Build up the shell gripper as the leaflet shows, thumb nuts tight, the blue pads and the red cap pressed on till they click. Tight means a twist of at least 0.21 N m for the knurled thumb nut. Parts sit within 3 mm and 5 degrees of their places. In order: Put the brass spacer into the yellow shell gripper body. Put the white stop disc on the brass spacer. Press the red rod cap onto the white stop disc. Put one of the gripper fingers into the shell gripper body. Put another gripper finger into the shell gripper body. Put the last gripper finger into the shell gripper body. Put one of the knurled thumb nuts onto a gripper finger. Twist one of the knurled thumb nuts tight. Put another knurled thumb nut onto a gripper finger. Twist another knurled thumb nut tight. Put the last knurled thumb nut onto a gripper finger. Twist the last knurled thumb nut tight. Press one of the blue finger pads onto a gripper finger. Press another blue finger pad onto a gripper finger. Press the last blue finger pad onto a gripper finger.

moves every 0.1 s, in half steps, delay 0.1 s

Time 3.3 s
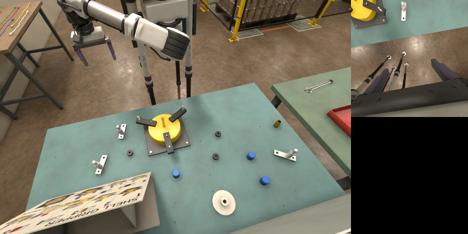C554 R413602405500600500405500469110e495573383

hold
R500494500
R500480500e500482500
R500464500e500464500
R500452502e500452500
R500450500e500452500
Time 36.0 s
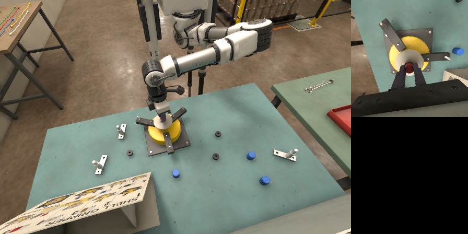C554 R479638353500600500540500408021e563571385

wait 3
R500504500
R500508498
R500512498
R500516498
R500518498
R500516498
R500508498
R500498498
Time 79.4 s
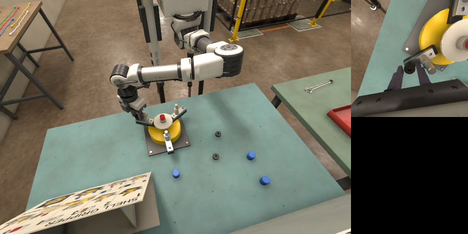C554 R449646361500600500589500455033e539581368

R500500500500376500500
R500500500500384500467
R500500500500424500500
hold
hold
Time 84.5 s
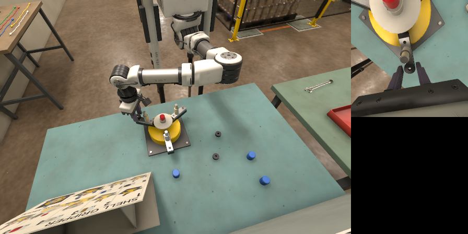C554 R449646361501600501487501401034e539587367

R500500500500376500500
R500500500500376500500
R500498500498376500500
R500500500498376500500
R500500500500376502500
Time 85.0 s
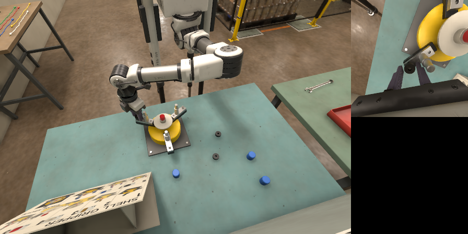C554 R449646361501600500584499445034e539582368

R500500500500376502500
R500500500500376500500
R500500500500384500466
R500500500500424500500
hold
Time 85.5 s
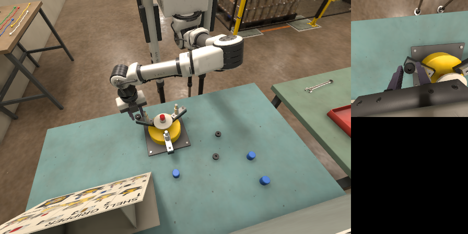C554 R449646361500600500589500546034e538575369

hold
R500500500500500500500
hold
R500500500500508500500
R500500500500550500500
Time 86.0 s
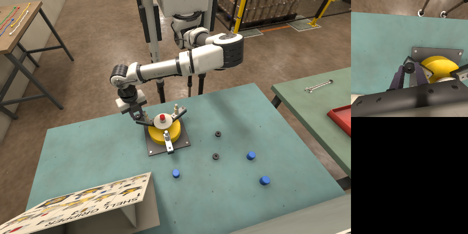C554 R449646361500600500586500551027e538574370

R500500500500596500500
R500500500500620500500
R500500500500624500500e505534492
R500500500500624500500
R500500500500624500500
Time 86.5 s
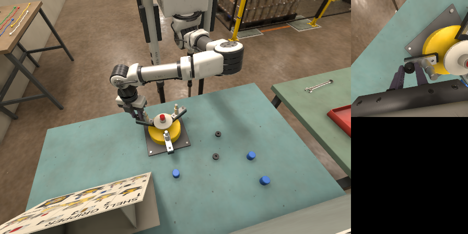C554 R449646361500600500593500465027e539579368

R500500500500624500500
R500500500500624500500
R500500500500624498500e501530494
R500500500500624498500
R500500502500624500500
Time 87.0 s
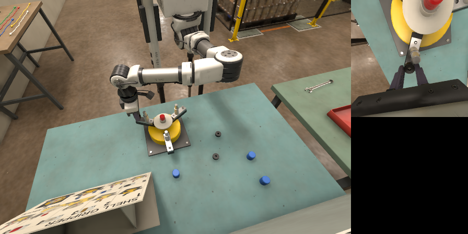C554 R449646361500600500509500400027e539586367

R500500502502624500500
R500500502502626498500
R500500502500626500500
R500500502500624500500
R500500502502624498500
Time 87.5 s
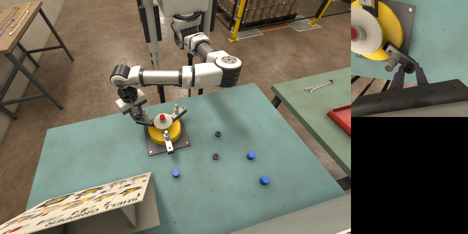C554 R449646361500600500414500448027e540591366

R500500502502624498500e498518498
R500500502500624498500
R500500502500626498500
R500500502500626498500
R500500502502624498500
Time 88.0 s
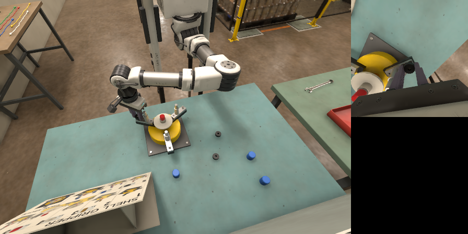C554 R449646361500600500416500555027e539595366

R500500502500616498510
R500500502500576500507
hold
hold
hold
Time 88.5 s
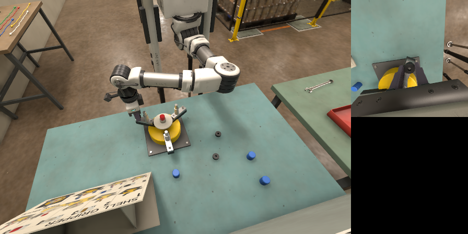C554 R449647361500600500468500595034e539597366

hold
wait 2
R500500498500450500500
R500500498500402500500
R500500500500378500500
R500500502500376500500
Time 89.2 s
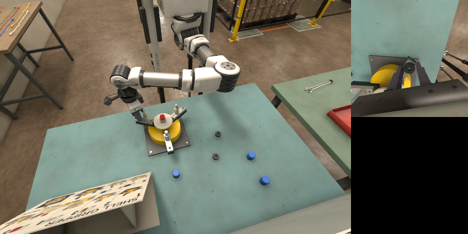C554 R449646361500600500438500579034e539596366

R500500500500376500500
R502500500500376500500
R500500500500376500500
R500500500500376500500
R502500500500374500500
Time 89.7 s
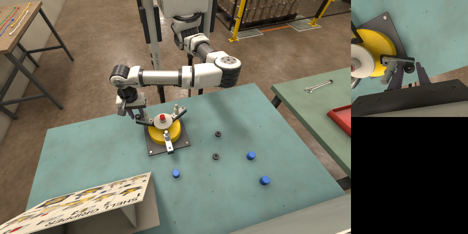C554 R449646361500600500402501479033e539591366

R500498500500374502500
R500498500498376500500e502486502
R500500500500376500500
R500502500500376500500
R500500500500376500500
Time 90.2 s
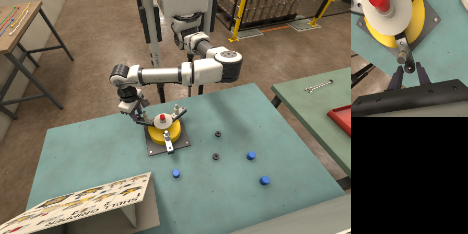C554 R449646361501600500476500403034e539586367

R500498500498376500500
R500500500498376500500
R500500500500376500500
R500500500500376502500
R500500500498376500500
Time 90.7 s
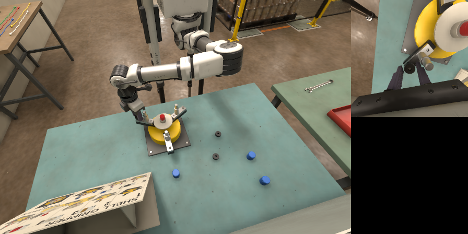C554 R449646361501600500577500436034e539579369

R502500500500376500500
R500498500500374500500e500494502
R500500500500382500466e502508498
R500502500500426500500
R500500500498472500500
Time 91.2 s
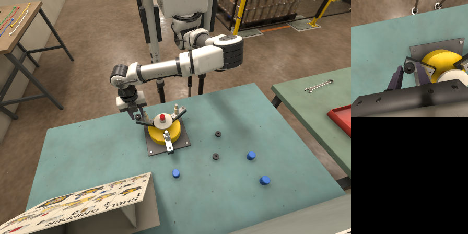C554 R449646361500600501592499540034e538575370

hold
R500500500500508500500
R500500500500550500500
R500500500500596500500
R500500502502620500500
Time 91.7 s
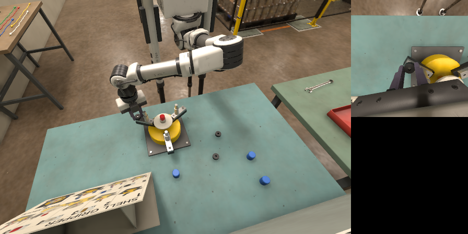C554 R449646361500600500592500539026e538575370

R500500502502624500500
R500500502500624500500
R500500502500624500500e503530494
R500500502502624498500
R500500502502624498500
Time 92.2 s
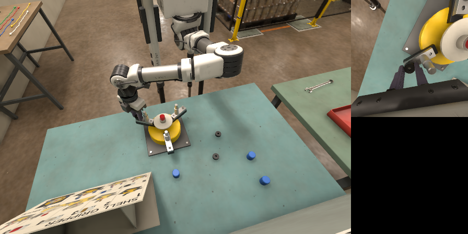C554 R449647361500600500577500436026e539583368

R500500502500624500500
R500500502500626500500
R500500502502626500500e500526496
R500500502502624500500
R500500500502624498500
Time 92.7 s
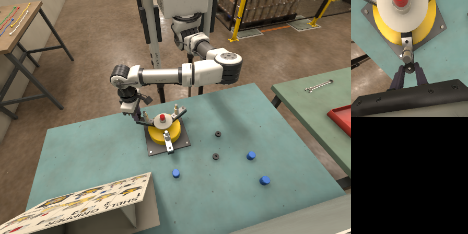C554 R449647361500600500476500403026e539589367

R500500502502624498500
R500500502502624500500
R500500502502624500500
R500500502500626498500
R500500500500626498500e494524495
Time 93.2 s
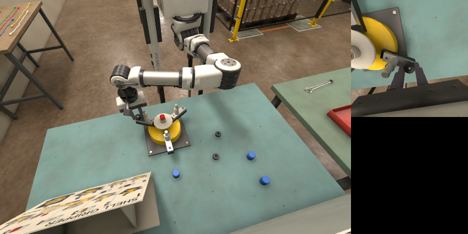C554 R449647361500600500402500479026e539594366

R500500500502624498500
R500500502502624498500
R500500502500624500500
R500500502500616500510
R500500502500576500507
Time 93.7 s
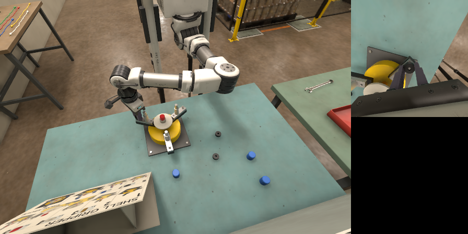C554 R449647361500600500439500579026e539598366

hold
hold
R500500502500500500500
hold
hold
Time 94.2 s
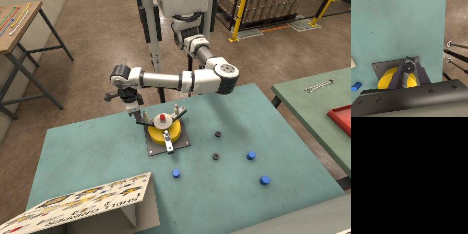C554 R449647362500600500468500595033e539599366

hold
R500500498500450500500
R500500498500402500500
R500500500500380500500
R500500500500380500500e500494500
R500498500500378500500
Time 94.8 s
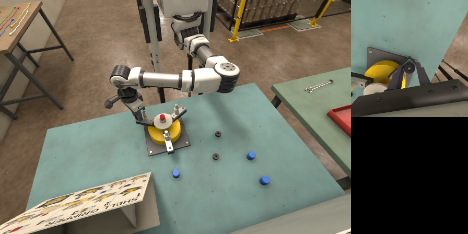C554 R449647361500600500423500564033e539597366

R500500500500378500500
R502500500500378500500
R500500500498378500500
R500500500498378500500
R500498500500380500500
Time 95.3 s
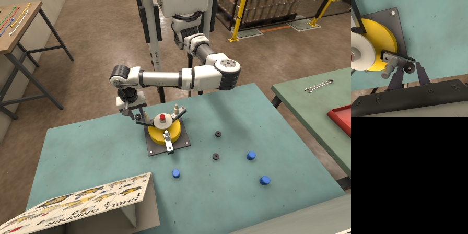C554 R449647361501600500408501461033e539593366

R500498500500380502500
R500500500500378502500
R500500500500378500500
R500500500500378500500
R500500500498378500500
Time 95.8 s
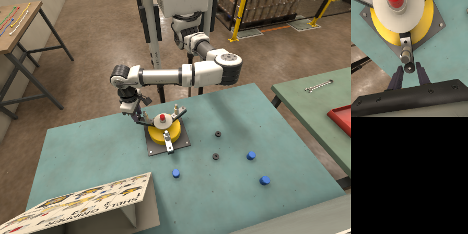C554 R449646361500600501492501400033e539588367

R500500500498378500500
R500500500500380500500
R500500500500380502500
R500500500500378500500
R502500500500378500500
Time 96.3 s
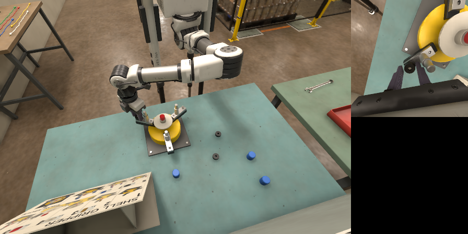C554 R449646361500600500585500447033e539582368

R500498500500378500500
R500500500498378500500
R502500500500378500500e495474510
R500500500500380500500
R500500500500378500500
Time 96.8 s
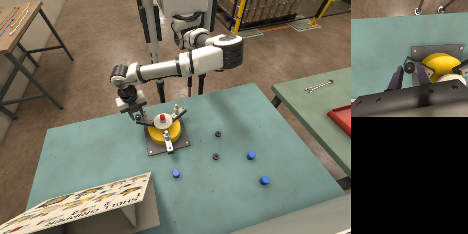C554 R449646361500600500586500551033e538574370

R500498500498386500467
R500498502500428500500
R500500500500472500500
hold
hold
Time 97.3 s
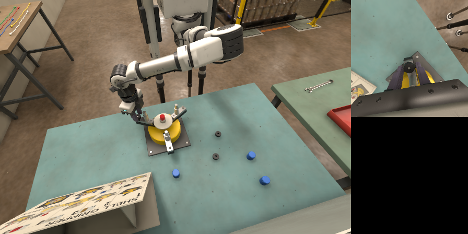C554 R449646361500600500527500596029e537568372

hold
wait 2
R500500500500546500500
R500500500500592500500e509534489
R500500500502614500500
R500500502502616500500
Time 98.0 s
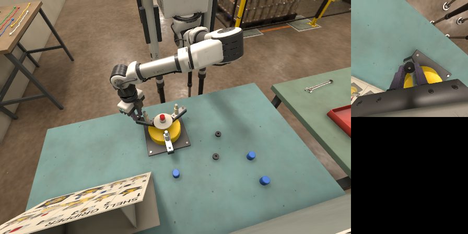C554 R449646361500600500555500583026e537571371

R500500502500616500500
R500500502500616500500
R500500502500616500500
R500500502502614498500
R500500502502614498500e501532492
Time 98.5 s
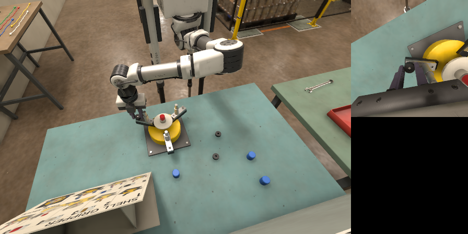C554 R449646361500600500600500494026e539579369

R500500502500616500500
R500502502500616500500
R500502502500616500500
R500502502502616498500
R500502502502616498500
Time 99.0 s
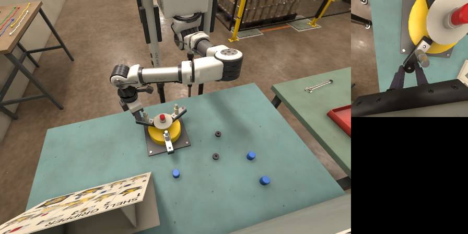C554 R449646361500600500546500411026e539586367

R500502502500616500500
R500502502502616500500e502526496
R500502500502616500500
R500502500502616500500
R500502500502614498500
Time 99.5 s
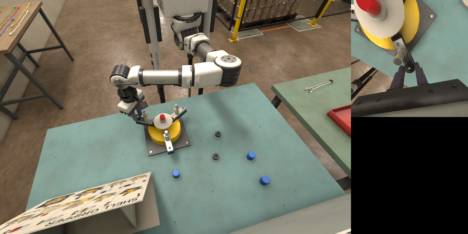C554 R449646361500600500446500416026e539591367

R500502500500614498500
R500502500500616500500e498520498
R500502500500616500500
R500502500500616500500
R500502500500616498500
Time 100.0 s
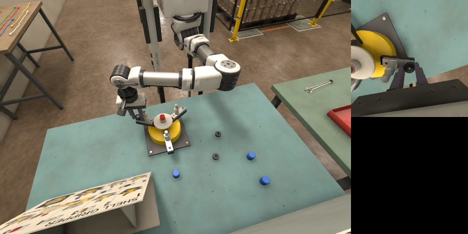C554 R449647361500600500400500503026e539595366

R500502500500616498500
R500502500500608498500e496516498
R500502500500570500500
R500502500500530500500
hold
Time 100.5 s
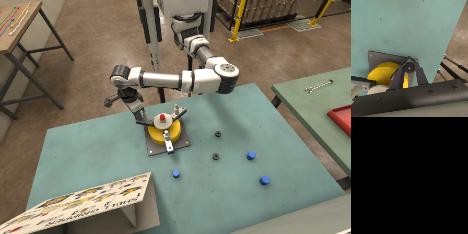C554 R449647361500600500441500580027e539598366

hold
R500500500500516500500
R500498500500528500500
R500498500500522500500
hold
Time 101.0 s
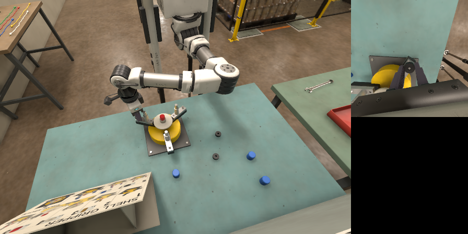C554 R449647361500600500451500587027e539598366

hold
hold
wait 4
R500496500500514500500
R500496500500528500500
R500498500500522500500
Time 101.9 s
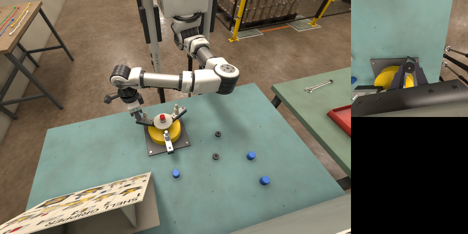C554 R449647361500600500460500592026e539599366

hold
hold
R500498502500502500510
R500498502500502500508
hold
R500500500
